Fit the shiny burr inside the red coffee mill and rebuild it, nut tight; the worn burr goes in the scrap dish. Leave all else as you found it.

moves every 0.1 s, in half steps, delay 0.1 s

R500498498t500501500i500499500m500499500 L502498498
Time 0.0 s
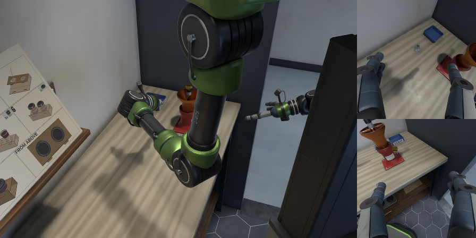C537 R583712544439553559573507568126t500425646i512574647m488574647e618657441 L462695525477567571592491538126t500575645i512426647m488426647e509656408

R502494498495502495500t500509500i500491500m500491500 L504494487496500499500
R502486500486506488500t500512500i500488500m500488500 L510488472487498496500
R502478502477512479500t500511500i500489500m500489500 L515478453479498493500
R501468504470516476500t500510499i500490499m500490499 L522470436472498492500
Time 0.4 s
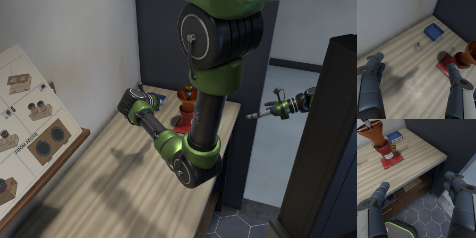C537 R583711544443559557574508566112t500435646i512563647m488563647e618657441 L463694522478570568592491539126t500575645i512426647m488426647e510656407

R501462506468520475500t500511500i500489500m500489500 L526466421468498491500
R503456508468524477500t500511500i500489500m500489500 L531462412468496491500
R505450507468526479500t500512500i500488500m500488500 L534458404468496491500
R505446509469530483500t500511500i500489500m500489500 L535458399470496492500
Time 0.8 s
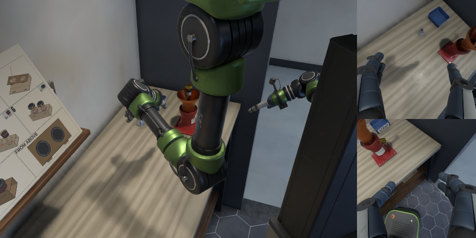C537 R584705545460577550583508555086t500448646i512551647m488551647e618657440 L468688508481582554591494542126t500575645i512426647m488426647e513657403

R505444509471532484500t500511500i500489500m500489500 L537458397475496494500
R505442509472536488500t500511500i500488500m500488500 L535458399479496495500
R507440509474538492500t500512500i500489500m500489500 L536460403483496495500
R508436511477540495500t500506499i500495499m500495499 L531464410485498496500
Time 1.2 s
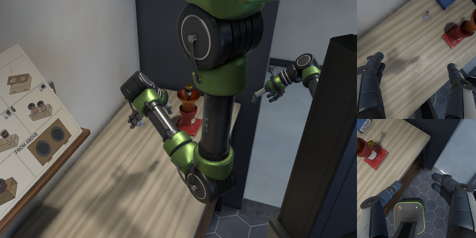C537 R585695547476588542593508536059t500461646i512537647m488537647e618657443 L474681490483590540590497544126t500575645i512426647m488426647e518657396

R507436509480542499500t500520495i500484497m500484497 L528468423490498498500
R508434511482544501500t500507499i500495499m500495499 L522474436492498499500
R510434511486544504500t500519495i500485497m500485497 L515482455
R510432511489544506500t500492502i500505501m500505501
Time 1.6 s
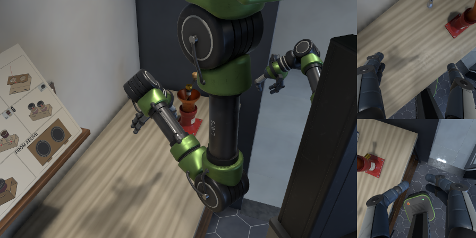C537 R587684549487593535599510510033t500476643i512526645m488526645e618657447 L478676477483592535589499546126t500575645i512426647m488426647e524656390

R510432511489544508500
R510432511489546510500 L501498496
R510434511491546509500i500504501m500504501
R509434509492546511500
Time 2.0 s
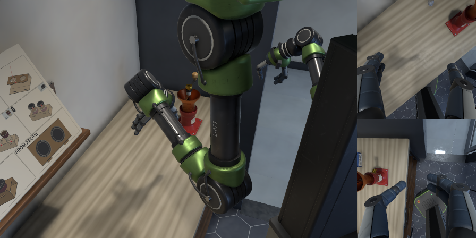C537 R589673551491594532597515482044t500469645i512530646m488530646e617656450 L479675475483593534589499546126t500575645i512426647m488426647e525656388

R510434511494544511500
R510434511494544511500
R509436509492544511500
R509438509492544511500
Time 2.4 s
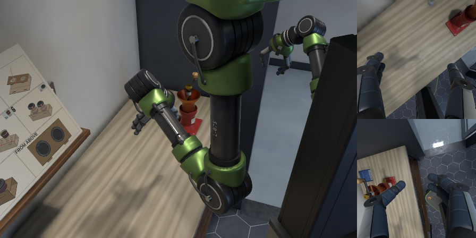C537 R591661553493595529587520456046t500468645i512531647m488531647e617656454 L479675475483593534589499546126t500575645i512426647m488426647e525656388

R509440509492544511500
R509444509491544509500
R507446509489544508500
R507450507489542506500
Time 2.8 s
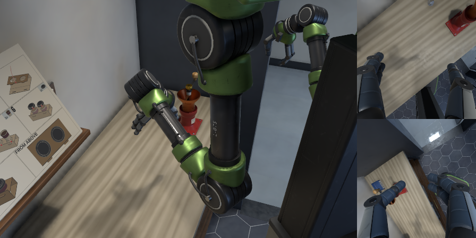C537 R592651555494596526571522433046t500468645i512531647m488531647e616655460 L479675475483593534589499546126t500575645i512426647m488426647e525656388

R507454507489538506500
R505460505488534504500
R505466505490530504500
R505472503490524502500
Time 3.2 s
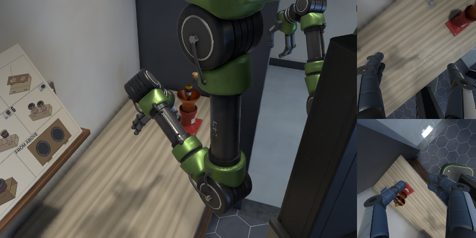C537 R593644556496598520553519417046t500468645i512531647m488531647e614653468 L479675475483593534589499546126t500575645i512426647m488426647e525656388

R504482501494516501500
R502490498
hold
R499498496500502500500
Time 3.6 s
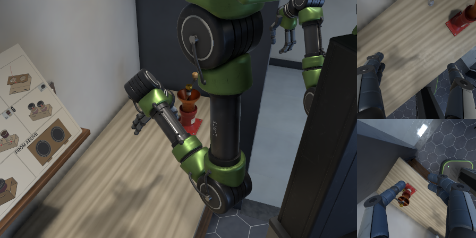C537 R594641557497599517545516412046t500468645i512531647m488531647e613651473 L479675475483593534589499546126t500575645i512426647m488426647e525656388

hold
R500498498
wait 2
R502498498
R503498495
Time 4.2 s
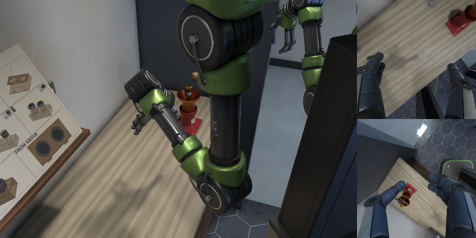C537 R594641557497599517544516412046t500468645i512531647m488531647e613651473 L479675475483593534589499546126t500575645i512426647m488426647e525656388

hold
hold
hold
hold
B501499504
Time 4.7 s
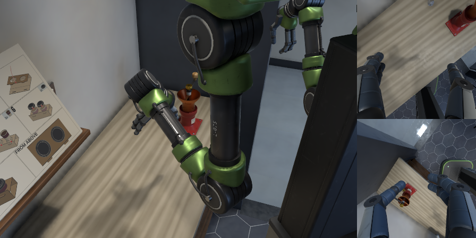C537 R594641556497599517544516412046t500468645i512531647m488531647e613651473 L479675475483593534589499546126t500575645i512426647m488426647e525656388

B502496513
B504493526
L502500498 B506489539
B508486551
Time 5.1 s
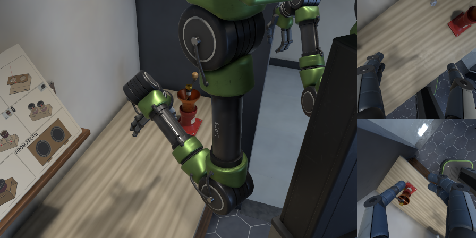C537 R589640558497599517548516414046t500468645i512531647m488531647e611651476 L477675473482593533587499549126t500575645i512426647m488426647e527656388

B509483560
B511481567
B512480572
B512480575
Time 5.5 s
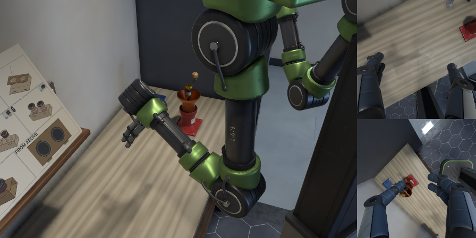C537 R566641565494599516562516423046t500468645i512531647m488531647e602651488 L471675461476593530577499564126t500575645i512426647m488426647e535656386

B512480575
B512480572
B511482567
B510484561
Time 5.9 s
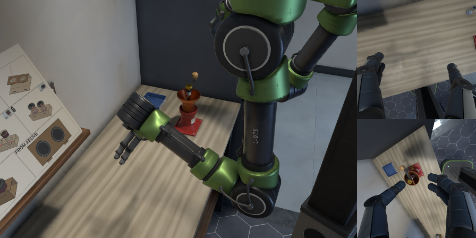C537 R535641568491599514578516439046t500468645i512531647m488531647e588651500 L466675445470593524561499579126t500575645i512426647m488426647e545656386

L502498498 B508486552
B506489540
B504492528
B503496515
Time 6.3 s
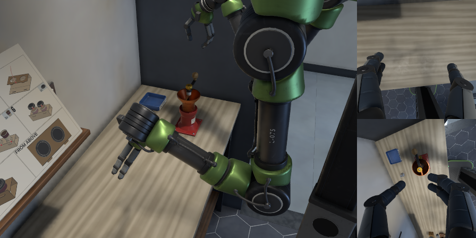C537 R514641565489599512586516452046t500468645i512531647m488531647e576651507 L465675433467593518547499588126t500575645i512426647m488426647e552656387

hold
hold
hold
hold
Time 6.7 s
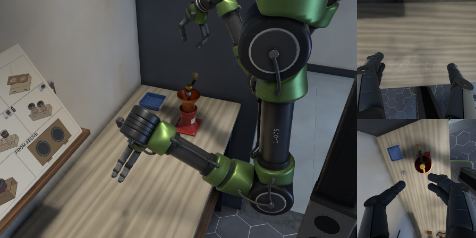C537 R510641564488599512588516455046t500468645i512531647m488531647e574651508 L464675431466593518545499589126t500575645i512426647m488426647e553656388

hold
hold
R502502500 L502502500
R502512498e500512500 L502512498e498512500
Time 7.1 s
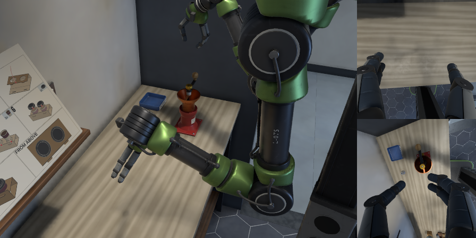C537 R510641564488599512588516455046t500468645i512531647m488531647e574651508 L464675431466593518545499589126t500575645i512426647m488426647e553656388

R502526498e500528500 L502526498e498528500
R502542498e500542500 L502542498e498544500
R502554498e502550498 L502554498e502550500
R502560498e503554495 L502560500e502552500
